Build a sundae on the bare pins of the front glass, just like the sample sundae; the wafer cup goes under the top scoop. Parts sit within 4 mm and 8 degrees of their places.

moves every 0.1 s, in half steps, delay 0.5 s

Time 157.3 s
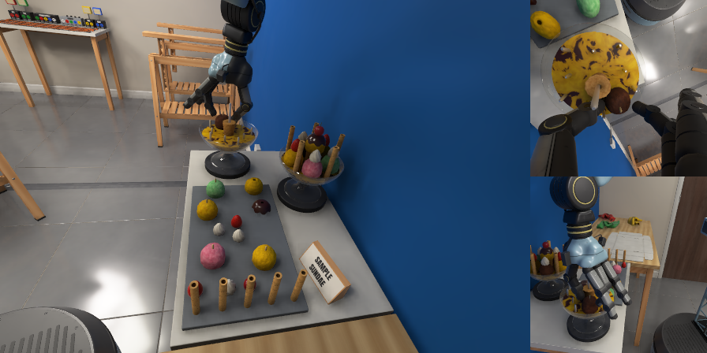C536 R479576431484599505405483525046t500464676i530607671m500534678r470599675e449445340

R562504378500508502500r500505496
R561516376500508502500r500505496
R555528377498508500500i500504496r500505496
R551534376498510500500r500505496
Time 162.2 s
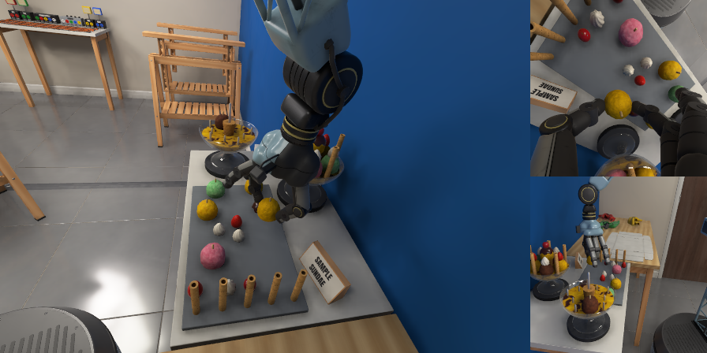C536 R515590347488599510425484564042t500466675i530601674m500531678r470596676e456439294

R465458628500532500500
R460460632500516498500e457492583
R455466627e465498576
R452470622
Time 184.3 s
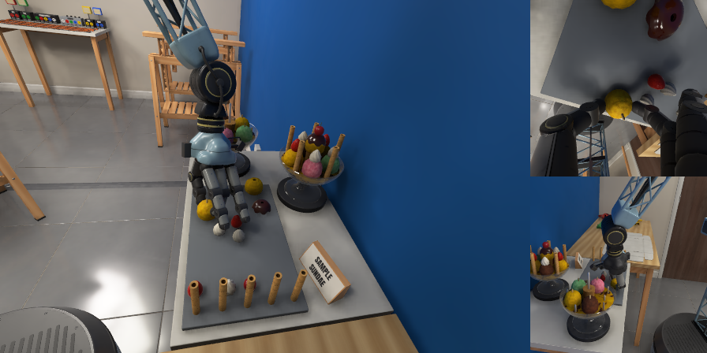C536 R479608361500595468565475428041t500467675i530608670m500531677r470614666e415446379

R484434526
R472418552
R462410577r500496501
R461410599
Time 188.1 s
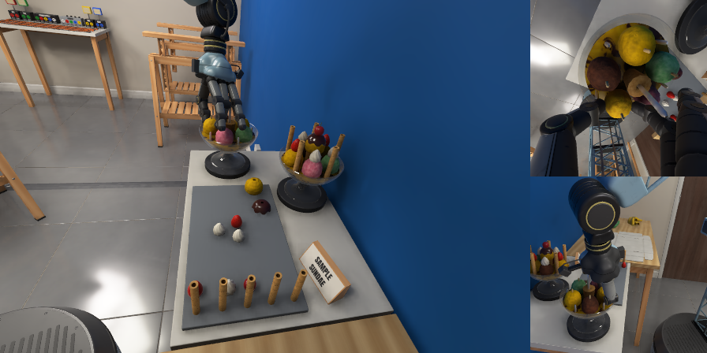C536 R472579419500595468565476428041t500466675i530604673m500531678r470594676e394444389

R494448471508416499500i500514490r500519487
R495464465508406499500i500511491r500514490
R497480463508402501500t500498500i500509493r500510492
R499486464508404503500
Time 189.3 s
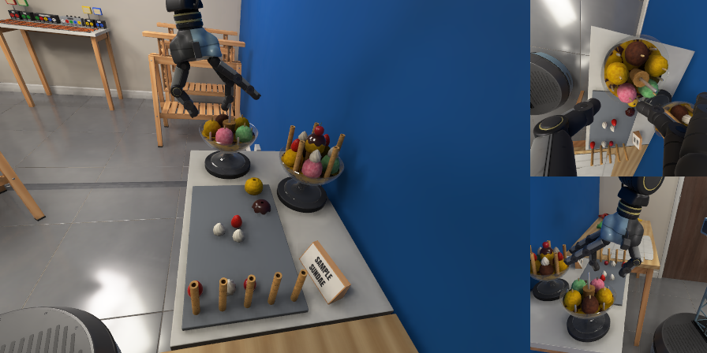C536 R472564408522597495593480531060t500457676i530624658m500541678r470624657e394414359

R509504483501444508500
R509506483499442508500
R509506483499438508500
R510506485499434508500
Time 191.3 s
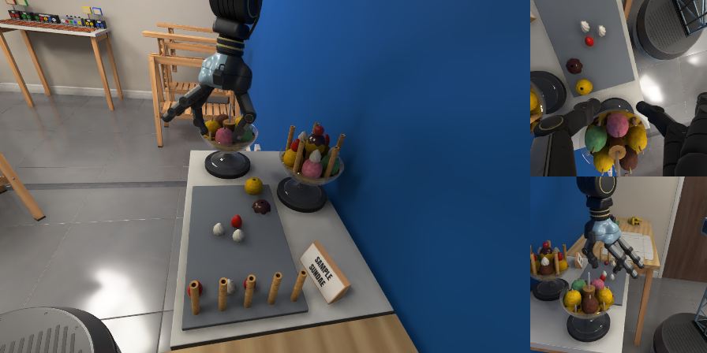C536 R482573392492599486400493505060t500457676i530625657m500541678r470625657e446431321

R582578492500486498500
R577572499
R556550506500500498500
R537532508
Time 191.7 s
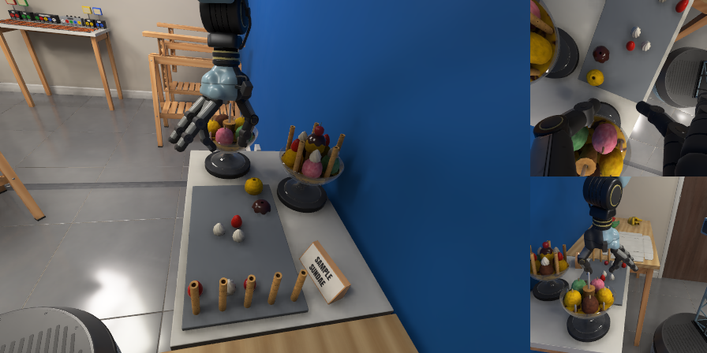C536 R488579388508598482418496443060t500457676i530625657m500541678r470625657e448434321

R521518505
hold
hold
hold
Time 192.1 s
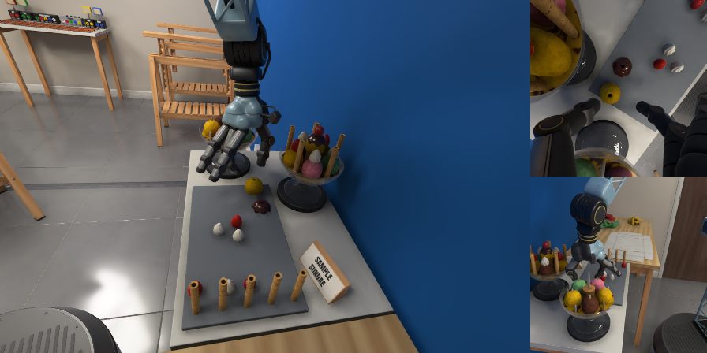C536 R503594387511598482425496434060t500457676i530625657m500541678r470625657e457446322

hold
R500514500
R500528500
R498542502
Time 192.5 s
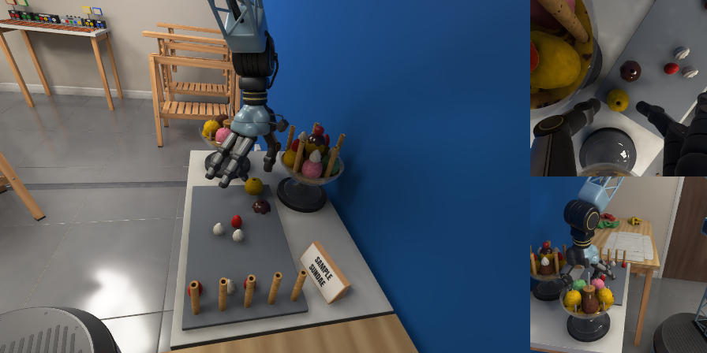C536 R507597388511598482425497434060t500457676i530625657m500541678r470625657e460452324

R498542502
R498536502
R500528500
R500520500
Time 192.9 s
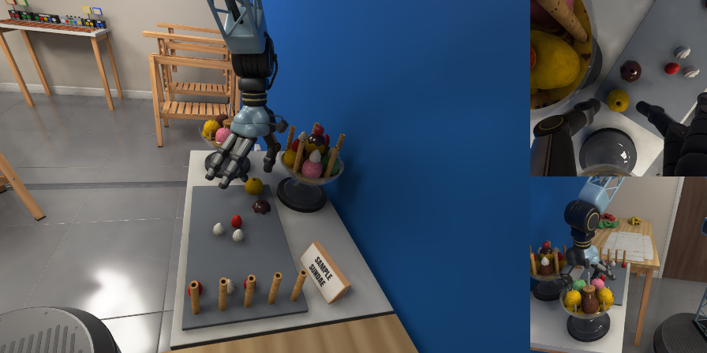C536 R507599388512598482425497434060t500457676i530625657m500541678r470625657e460452324

R500512498
hold
R500502500
hold
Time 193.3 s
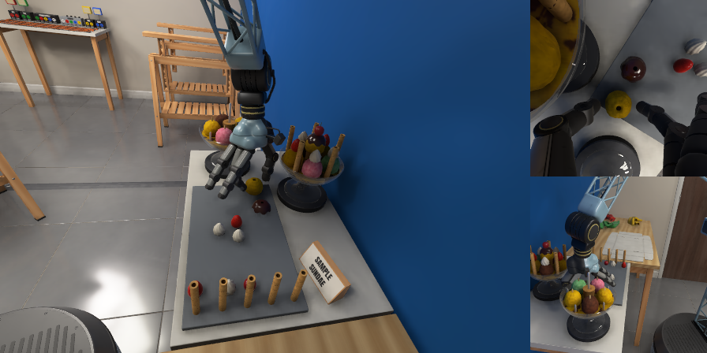C536 R507607388511598482425497434060t500457676i530625657m500541678r470625657e462457327

hold
hold
Rt500504500m500496500
Rt500507500m500493500
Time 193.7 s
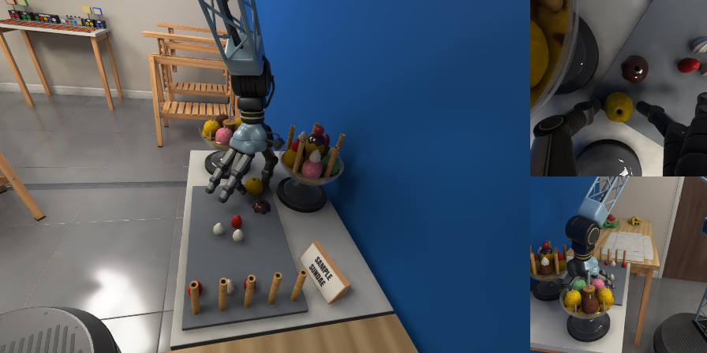C536 R507609388512598483425497434060t500457676i530625657m500541678r470625657e463459327

Rt500510500m500489500
Rt500512500m500488500
Rt500512500m500493500
Rt500503499i500499501m500494498r500499501
Rt500508497i500494505m500484494r500494505
Rt500513495i500493506m500474491r500493506
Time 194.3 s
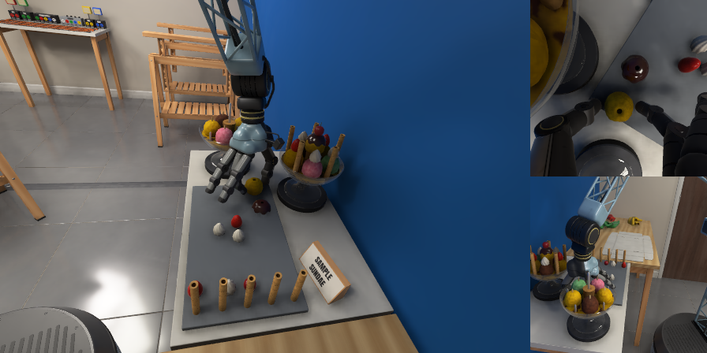C536 R507609388512598483425497434056t500459676i530625657m500538678r470625657e463459327

Ri500493506r500492506
Rt500517495i500492506m500475492r500492506
R500492500i500492506r500492506
R500482500i500492506r500492505
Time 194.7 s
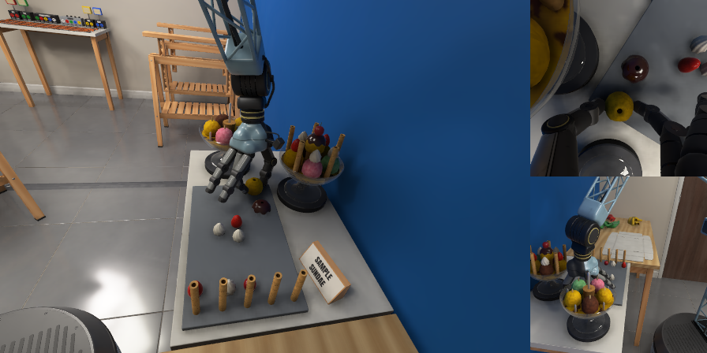C536 R507609388512598483425497434045t500466677i530625657m500534679r470625657e463459327

R500466500i500492505r500492505
R498448502i500492505r500492505e490472482
R495424507r500492505
R487402516i500493504r500492505
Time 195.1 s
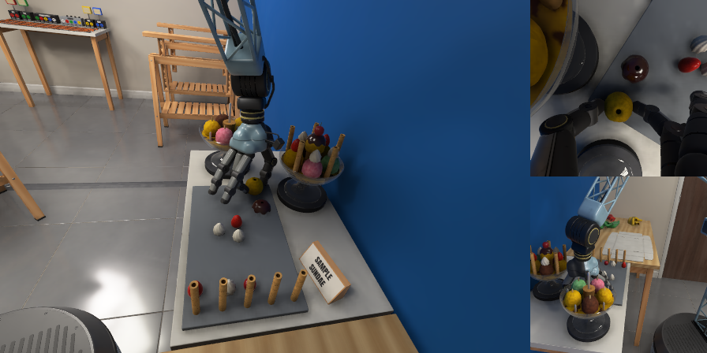C536 R507609388512598483425497434043t500465676i530617664m500532678r470616663e463459327

R482384528500508500500r500491504
R474380539500518500500
R469382546500534500500i500497501r500495502
R464388553500550502500
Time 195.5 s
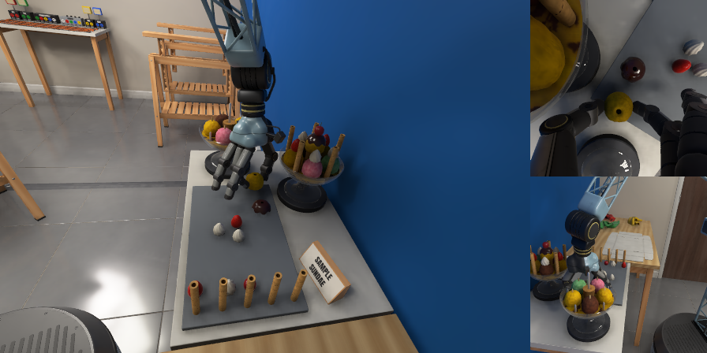C536 R507603388512598483425497434043t500465676i530607671m500532678r470607670e461455326

R461394561500562502500i500498501
R458402565500568502500i500496501
R456414568500564500500
R453428570500554500500
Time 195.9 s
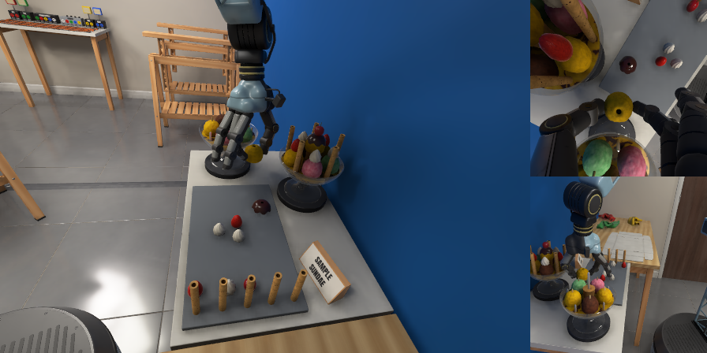C536 R503581393511598482421498438043t500465676i530600674m500532678r470597675e454443324

R456452566500540500500
R462482555500524502500e493510533
R472506538500512502500e502516525
R487518520500506500500
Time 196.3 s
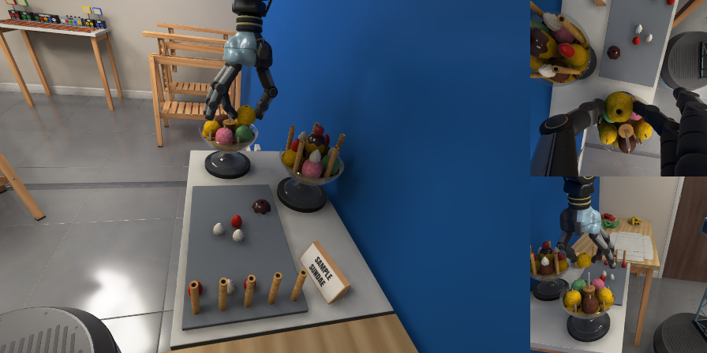C536 R496560405503598480404497473043t500465676i530598675m500532678r470595676e446435330

R495516507
hold
hold
hold
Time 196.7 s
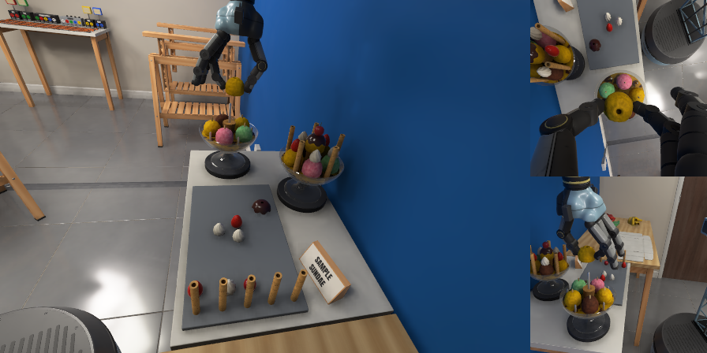C536 R486549418497598479400497502043t500465676i530594676m500532678r470595676e441434338

hold
R498512498
R498524498
R498532498
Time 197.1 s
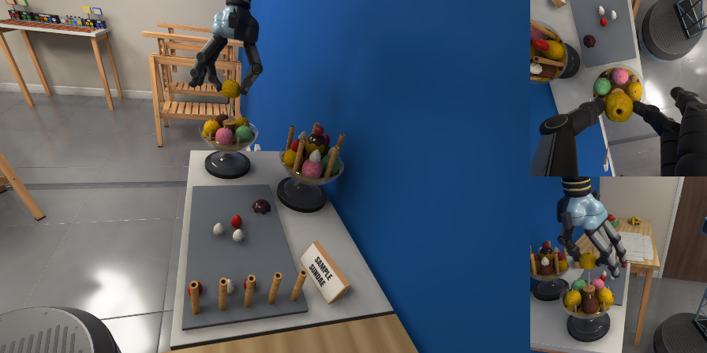C536 R485552420496598479400497505043t500465676i530594676m500532678r470595676e442436340

R500532500
R500536500
R498544500
R498554500
R500558500
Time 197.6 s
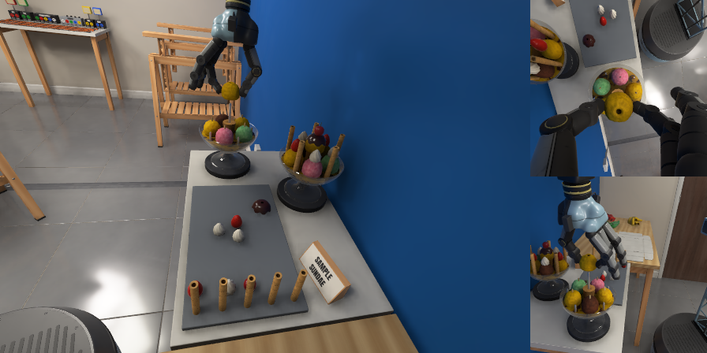C536 R484555420496598479400497505043t500465676i530594676m500532678r470595676e442436340

R500548500
R500532500
R500514500
hold
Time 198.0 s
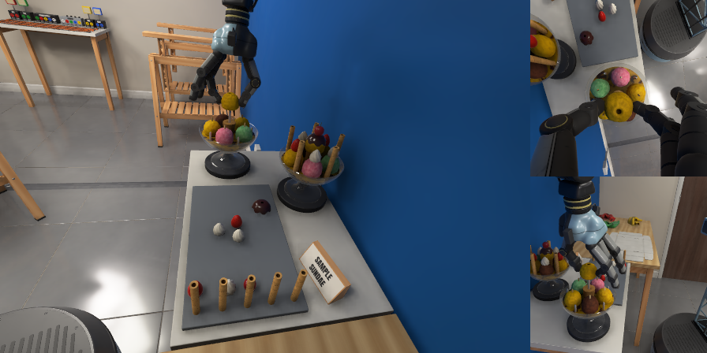C536 R484562420496598479400497505043t500465676i530594676m500532678r470595676e444439342

hold
Rt500508498m500487497
R498500500t500499500m500499500
Rm500501500
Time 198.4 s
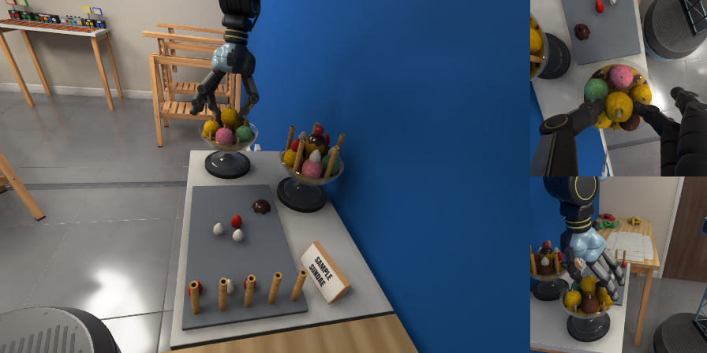C536 R484572420496598479400497505043t500465676i530594676m500532678r470595676e446444344

R500498500
R500496498t500499500m500501500
R500494500i500502499m500501500r500502499
R500484500t500495500i500504498m500505500r500504498
R500472498t500493500i500516491m500506500r500515492
R503464482502500500500t500495500i500520489r500517491
R506466462506502501500i500517490r500520487
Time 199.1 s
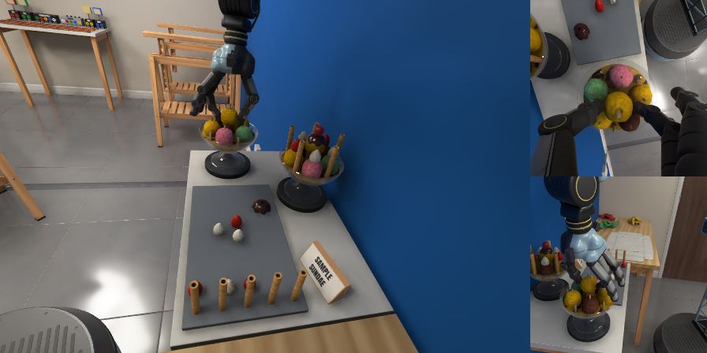C536 R484572420496598479400497505047t500464676i530594676m500534678r470595676e446444344

R518484432514506500500i500515490r500516489
R528506409522510499500i500510492r500512491
R537528400531514498500i500508494r500507494e510460392
R542538407536516499500i500504496e512472389
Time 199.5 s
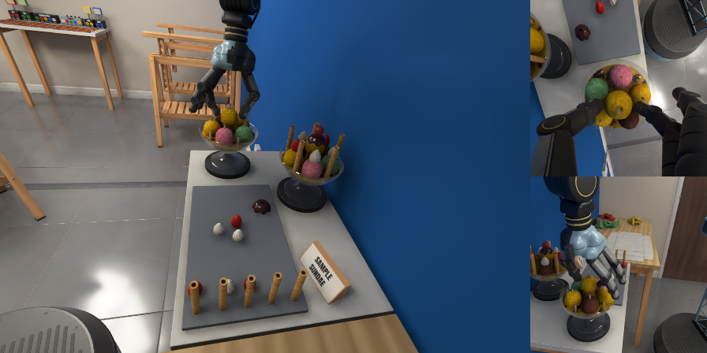C536 R484569420496598480400497505054t500460676i530599674m500538678r470599674e445442343

R544542418539516498500e519486388
R546544424539518496500r500502499e525500386
R551548429539518494500
R555556431542518492500i500503497
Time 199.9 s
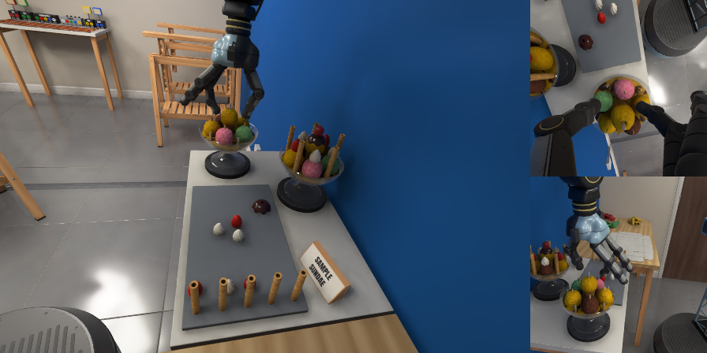C536 R487566409496599488400498509059t500458676i530620661m500540678r470622660e445434330

R560562436540516492500i500503497
R564568439536514491500i500506495
R557568454527510492500
R547564467519508495500
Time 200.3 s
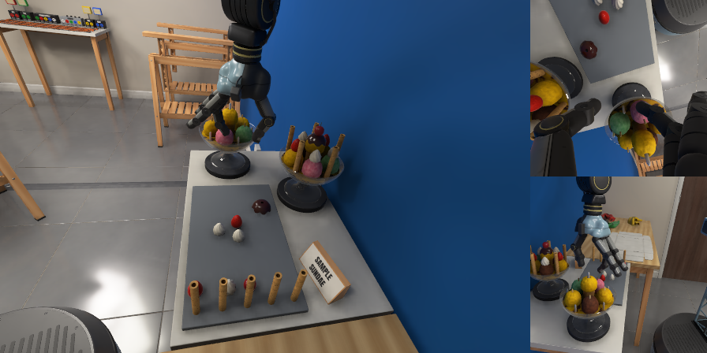C536 R495573394498599510402496518059t500458676i530621660m500540678r470624657e448431309

R531550482511504496500
R517536492
R506520499
hold
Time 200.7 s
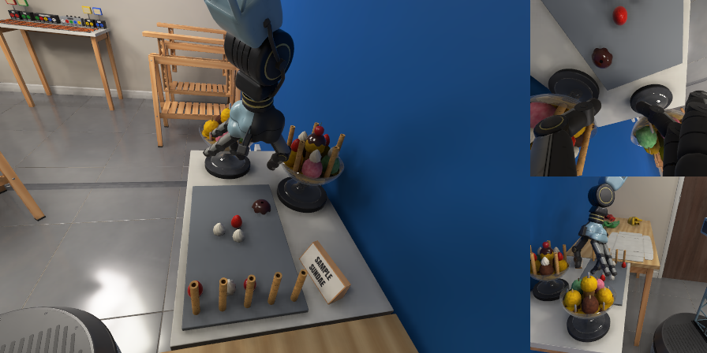C536 R506584381506593536404495529059t500458676i530618663m500540678r470625657e457439286

hold
hold
R500504500t500501500m500499500
R500506500t500504500m500496500
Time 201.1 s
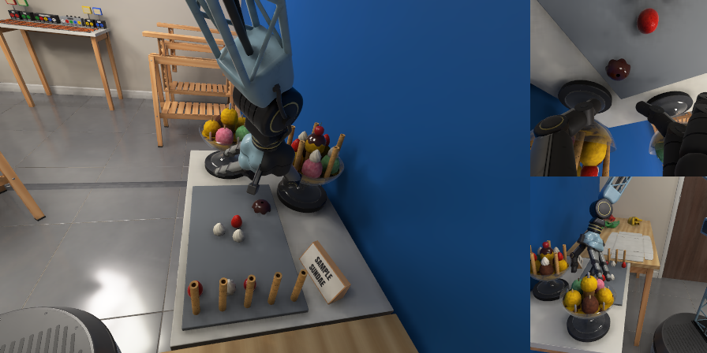C536 R515595375511588546406495532059t500458676i530624657m500540678r470625657e463451277

R500512500t500508500m500492500
R500518500t500510500m500490500
R500524500t500512500m500488500
R500524502t500512500m500489500
R500524502t500504499i500499500m500494499r500498501
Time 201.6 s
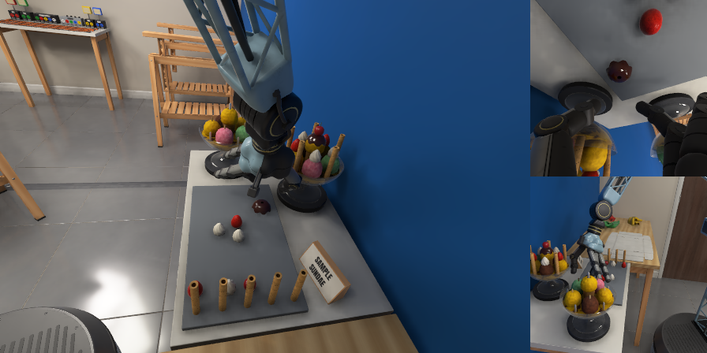C536 R515597375512588546406496533059t500458676i530625657m500540678r470625657e463451278

R498524502t500501500i500500499m500499500r500499500
R498526500t500502500i500501499m500498500r500500499
R500524500t500502500i500501499m500497500r500501499
R500520500t500508498i500497503m500487496r500498502
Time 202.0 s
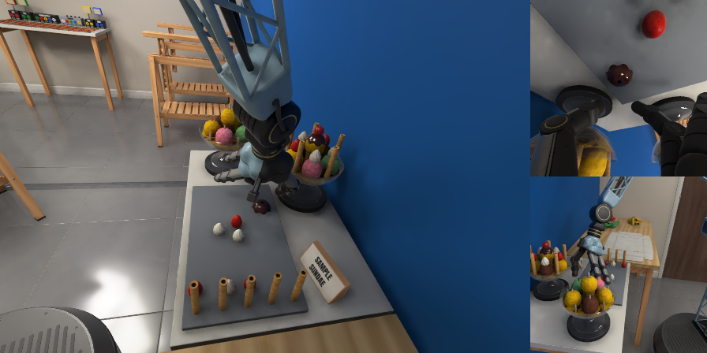C536 R515600375511588546406495533040t500467676i530625657m500531678r470625657e465453279

R500514500t500502500i500500501m500499500r500501500
R498510500t500503499i500500501m500496499r500500501
R498508500t500499501i500501499m500505502r500502499
R499504496
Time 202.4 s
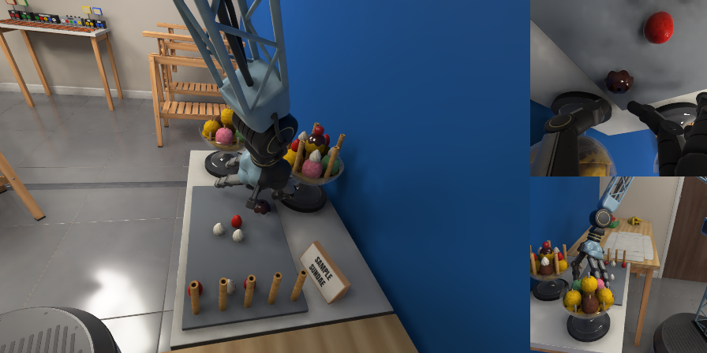C536 R515605376511588546406495532030t500472676i530624657m500525678r470623658e467457280

R497500492i500501499
R494498483
R489500476
R488500472
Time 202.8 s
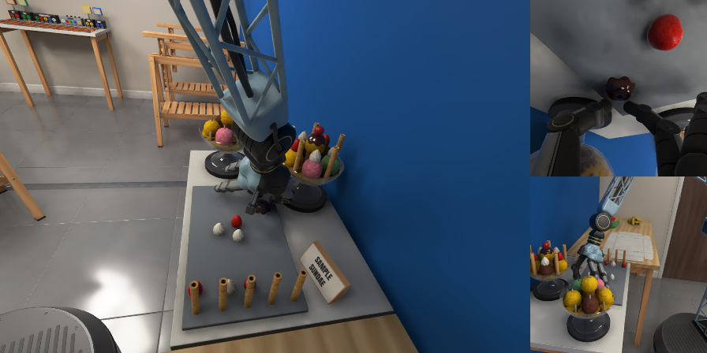C536 R515609376512588546406496533020t500476675i530624657m500519677r470625657e468459281

R490500470
R490500474
R491500476
R494500483
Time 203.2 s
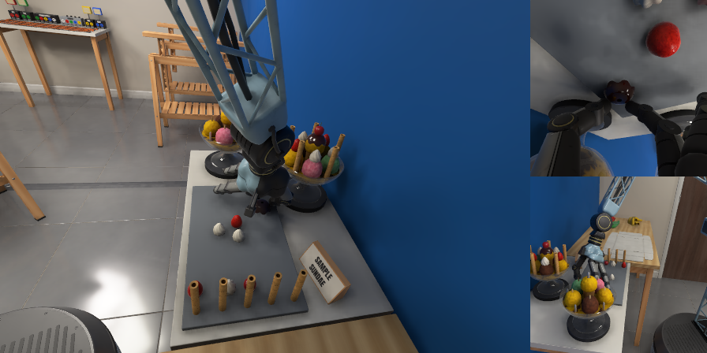C536 R515609375512588546406496533023t500475676i530624657m500522678r470624658e468459280

R496498489
R499494496
R498486498
R500474498
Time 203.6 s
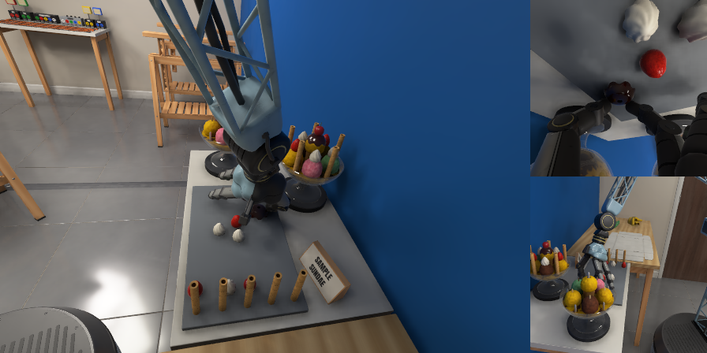C536 R512609368512588546406496533023t500475676i530625657m500522678r470624658e466458275

R500462500
R500456500
R500456502
R500466500
